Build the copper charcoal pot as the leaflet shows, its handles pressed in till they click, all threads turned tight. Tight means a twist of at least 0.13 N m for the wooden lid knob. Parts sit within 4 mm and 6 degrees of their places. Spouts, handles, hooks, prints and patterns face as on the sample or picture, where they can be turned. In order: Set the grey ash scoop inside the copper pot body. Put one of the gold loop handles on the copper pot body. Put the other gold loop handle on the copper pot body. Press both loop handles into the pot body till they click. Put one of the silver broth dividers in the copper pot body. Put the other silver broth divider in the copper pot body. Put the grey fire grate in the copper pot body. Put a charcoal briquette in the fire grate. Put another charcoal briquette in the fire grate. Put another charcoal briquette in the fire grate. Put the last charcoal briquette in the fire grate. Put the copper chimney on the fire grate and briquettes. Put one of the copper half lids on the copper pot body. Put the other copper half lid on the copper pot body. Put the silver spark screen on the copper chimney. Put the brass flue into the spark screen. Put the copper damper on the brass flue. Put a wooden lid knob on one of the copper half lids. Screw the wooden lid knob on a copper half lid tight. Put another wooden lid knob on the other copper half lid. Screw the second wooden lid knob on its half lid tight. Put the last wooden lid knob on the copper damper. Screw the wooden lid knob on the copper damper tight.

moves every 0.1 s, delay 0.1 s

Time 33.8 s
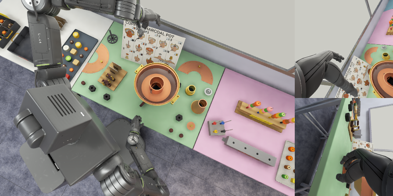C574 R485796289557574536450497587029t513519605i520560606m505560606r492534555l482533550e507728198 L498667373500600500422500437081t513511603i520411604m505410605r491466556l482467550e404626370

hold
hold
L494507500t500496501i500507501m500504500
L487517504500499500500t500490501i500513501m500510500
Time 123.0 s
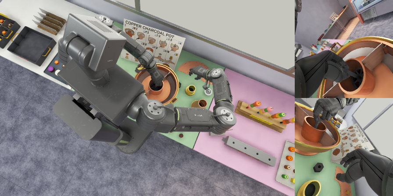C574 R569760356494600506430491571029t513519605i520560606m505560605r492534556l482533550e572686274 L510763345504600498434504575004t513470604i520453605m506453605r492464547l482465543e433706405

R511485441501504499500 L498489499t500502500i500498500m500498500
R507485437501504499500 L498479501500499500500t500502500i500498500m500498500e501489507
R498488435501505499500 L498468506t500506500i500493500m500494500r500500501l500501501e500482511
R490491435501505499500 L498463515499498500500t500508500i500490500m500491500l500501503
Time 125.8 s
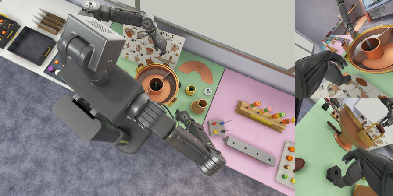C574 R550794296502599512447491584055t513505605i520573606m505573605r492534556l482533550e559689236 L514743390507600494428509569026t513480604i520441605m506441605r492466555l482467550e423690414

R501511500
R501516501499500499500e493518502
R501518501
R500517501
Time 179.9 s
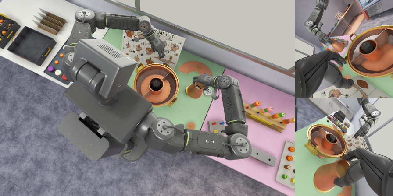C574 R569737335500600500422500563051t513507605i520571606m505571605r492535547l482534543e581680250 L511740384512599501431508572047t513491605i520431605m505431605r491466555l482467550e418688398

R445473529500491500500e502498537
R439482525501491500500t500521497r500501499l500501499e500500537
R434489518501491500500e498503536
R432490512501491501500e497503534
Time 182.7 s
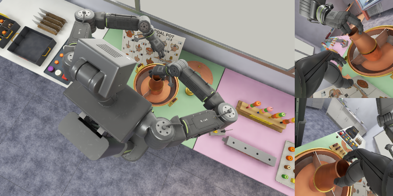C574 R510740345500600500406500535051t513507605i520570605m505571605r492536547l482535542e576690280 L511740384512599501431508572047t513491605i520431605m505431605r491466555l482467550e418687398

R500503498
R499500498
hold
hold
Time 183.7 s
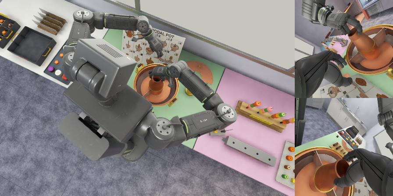C574 R510741345500600500406500535053t513506605i520571606m505571605r492536547l482535542e576690280 L508742387511599502430507571033t512484605i520438605m505438605r491466555l482467550e416688397

R499490499t500499500i500502499m500502500 L450529532501495504500t500497500i500503500m500503500e467499494
R500481499t500498500i500503500m500503500 L447531533502495504500t500496499m500505499
R503470500500502500500t500492500i500508500m500508500r500499501l500499503 L445531532502494504500t500499500i500502500m500502500
R510465501500504501500r500499505 L444532529502494504500t500498500i500501500m500501500
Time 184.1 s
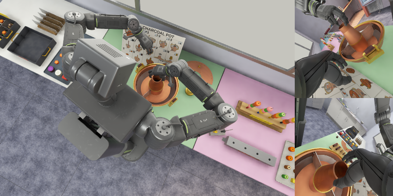C574 R510738345500600500406500535059t513503605i520574606m505574605r492536547l482535542e576689280 L492752397508600503427503568028t513481604i520441605m505440605r491466555l482467550e406688396

R527469502501508502500t500496500r500499504l501498505 L443532526501494504500t501493499i499504499m500504499r500500499l501500499
R546477505501512502500r500499506l500499502 L442532523501495504500t500499500i500501500m500501500r500501500l500501500
R561486506501515503500l501498503 L441532518501495504500r500500501
R567492507502516503500r500500504 L440533515502495505500r500500501l500500501
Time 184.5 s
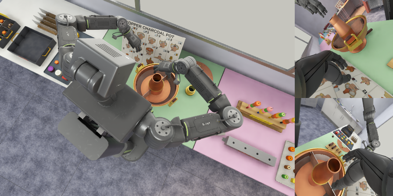C574 R519728347498600501410498544071t513498605i520580606m505581605r492534552l482533547e579684276 L473762406503600504422500563023t513478604i520442605m505442605r491466555l482467549e395688392

R569495507502517503500r500500502l501499502e506491471 L438533511502494505500
R569497508502517502500l500500501 L437532507502494505500e477495489
R568497508502517502500 L435530503501494504500e477493489
R564497507502515501500l500501501 L435529499501494504500
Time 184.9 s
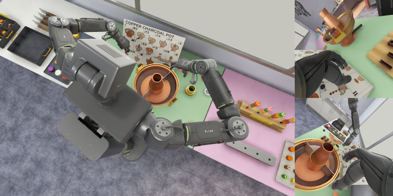C574 R541727350495600503420494560070t513498605i520580606m505581605r492534555l482532549e581681265 L452773409498600506418495557026t513480604i520441605m505441605r491466556l482467550e387687388

R555497506502512501500 L434527494501494504500
R543498504501509500500 L434526490501495505500
R526499502501505500500 L434524487501495505500
L436524485501495505500
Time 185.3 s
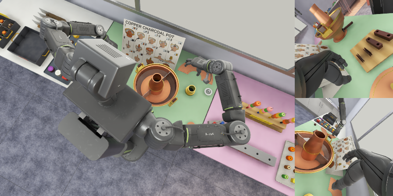C574 R560726352494600506430491571070t513498605i520580606m505581605r492534555l482533550e582680261 L428784407492599507415490551026t513480604i520441605m505441605r491466556l482467550e377684382

L442524486501495504500
L451525488500495503500
L466525492500497502500
L481523496
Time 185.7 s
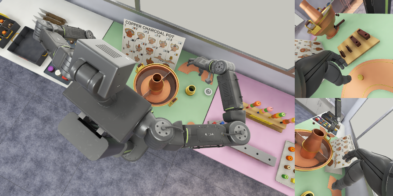C574 R561726352494600506430491571070t513498605i520580606m505581605r492534555l482533550e582680261 L411792403489599506413487547026t513480604i520441605m505441605r491466556l482467550e374685379

L492516498
hold
hold
hold
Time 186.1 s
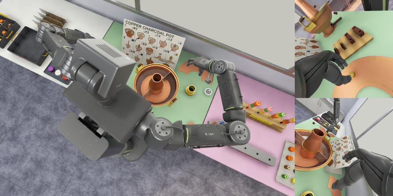C574 R561726353494600506430491571070t513498605i520580606m505581605r492534555l482533550e582680261 L409796403488599506413486547026t513480604i520441605m505441605r491466556l482467550e375688379

hold
hold
hold
L500498500
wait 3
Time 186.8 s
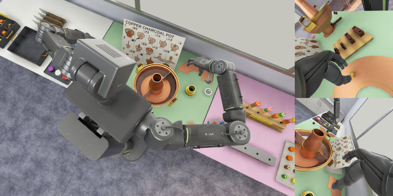C574 R561726353494600506430491571070t513498605i520580606m505581605r492534555l482533550e582680261 L409796403488599506413486547026t513480604i520441605m505441605r491466556l482467550e375688379

L500505499
L499512499
L499517499
L499519499
L498518500
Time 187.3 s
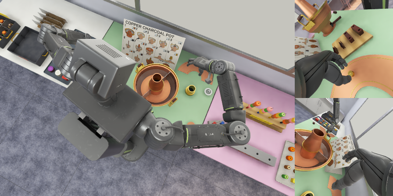C574 R561726353494600506430491571070t513498605i520580606m505581605r492534555l482533550e582680261 L408800403488599506413486547026t513480604i520441605m505441605r491466556l482467550e377692379

L498516500
L499510500
hold
hold
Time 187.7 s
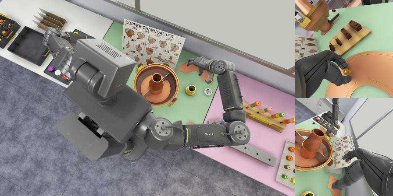C574 R561726353494600506430491571070t513498605i520580606m505581605r492534555l482533550e582680261 L408804404488599506413486547026t513480604i520441605m505441605r491466556l482467550e379696378

hold
hold
L499501499500499501500t500497500i500502500m500503500
Lt500495500i500505500m500505500
Lt500495500m500505500
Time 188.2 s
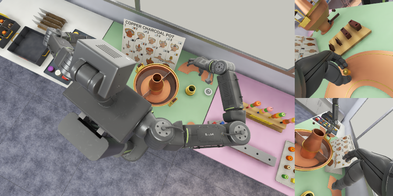C574 R561726352494600506430491571070t513498605i520580606m505581605r492534555l482533550e582680261 L408805404488599506412486546024t513479604i520442605m505443605r491466556l482467550e379696378

Lt500496500i500505500m500505500
L499500499t500501500i500505500m500505500
Lm500505500
Li500505500m500505500
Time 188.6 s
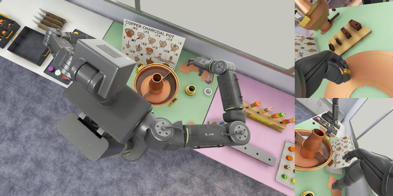C574 R561726352494600506430491571070t513498605i520580606m505581605r492534555l482533550e582680261 L408805404487599506412486546016t513476605i520448605m505448605r491466556l482467550e379696378

Li500505500m500500499
Lt500496499i500501499m500502499
Lt501490498i499502499m500504498r500500498l500500499
L500498499t501488497i499502498l501500498
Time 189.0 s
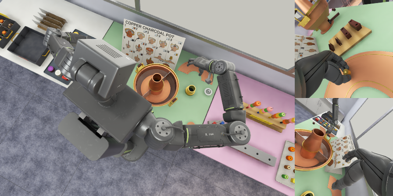C574 R561726353494600506430491571070t513498605i520580606m505581605r492534555l482533550e582680261 L408805404487599506412486546014t513477604i520452605m505451605r491466556l482467550e379696378

L500489499t501490498i499503499r500500497
L501478498i499504499m499505498l501500498
L504463497501501500500m499506498r500500498l500500498
L509452493r500500498l500500498
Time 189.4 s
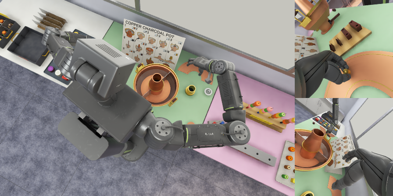C574 R561726353494600506430491571070t513498605i520580606m505581605r492534555l482533550e582680261 L408803404487599506412486546013t513476605i520451605m506450605r492466553l483467548e377694378

L517444488500503500500t500491497i500504499m500505498r500500498l500500498
L525441482500503500500t500493498i500503499m500503499r500500498
L531439479500504500500t499505502i501498501m501499502r500500504l500500504
L534439477500504500500t499503503i501501501m500501502
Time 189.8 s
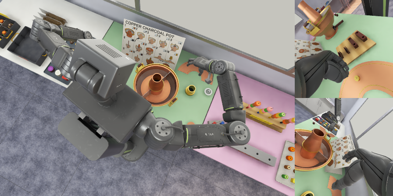C574 R561726352494600506430491571070t513498605i520580606m505581605r492534555l482533550e582680261 L412786401487599507413485548000t513465602i519456604m505457603r492466551l482467546e371680378

L535439476500504500500t499502502
L535440476500504500500t500497501i500504501
L526455482499503500500t500495500m500501500
L515474489499502500500t500495500
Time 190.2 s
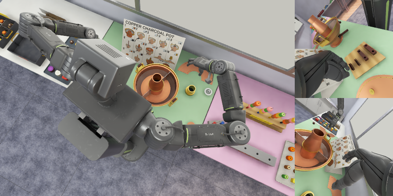C574 R561726353494600506430491571070t513498605i520580606m505581605r492534555l482533550e582680261 L424766394487599509416484551000t512468604i520457605m505457605r492466555l482467550e366668376

Lt500496498i499503499m500503499
Lt501490496i498505498m500506497r500500498l500500498
Lt501493497i499504498m500504498l501500498
L498502500t501496499i500502499m500502499
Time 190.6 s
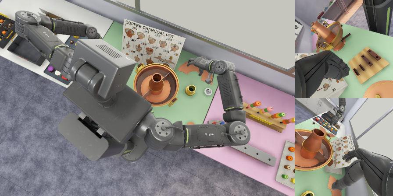C574 R561726353494600506430491571070t513498605i520580606m505581605r492534555l482533550e582680261 L427760391487599508417484553000t512465604i520459605m505458605r492466555l482467550e366665375

L493509503500501499500t500502500i500497500m500496500
L486520507499502499500t500510501i500489501m501488501r500500501l500500501
L477535513499503498500t500514500i499488500m501485500r500500502
L470547519498504497500t500513500i500486500m500487500
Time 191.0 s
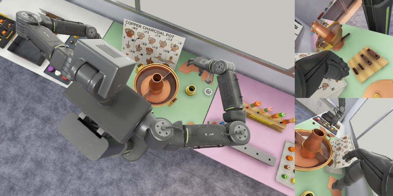C574 R561726352494600506430491571070t513498605i520580606m505581605r492534555l482533550e582680261 L425764393488599508417486554005t513470605i520453605m506451605r492467554l482467549e367668376

L465554522498505496500l500500501
L464557522497506496500
L467555520498506496500
L473550517498505497500
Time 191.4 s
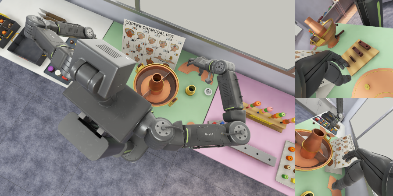C574 R561726353494600506430491571070t513498605i520580606m505581605r492534555l482533550e582680261 L414781400493600505420491559026t513480604i520442605m506442605r492466555l482467550e371680379

L482541511499504498500
L490532505
L496519501
L498509499501501500500
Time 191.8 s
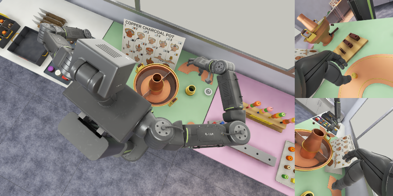C574 R561726353494600506430491571070t513498605i520580606m505581605r492534555l482533550e582680261 L408795404496600503422495563026t513480604i520441605m506442605r492466555l482467550e377692379

hold
hold
L500499499500500500500
hold
